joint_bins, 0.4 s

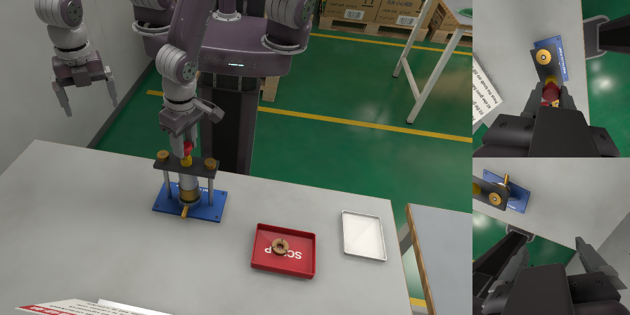R joints 8 7 32 108 0 33 -43, 379 -237 1123, 0 0 -100, 58 -82 0, 94. L joints -30 28 29 93 0 30 -85, 396 -7 1051, 0 0 -100, -91 42 0, 34. Torso joints 870. Base. Camera 935 196 1596, -69 -10 -71, -18 98 5

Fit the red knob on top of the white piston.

128 127 128 129 128 128 128 255 128 118 125 133 128 135 128 1 128 128 128 128
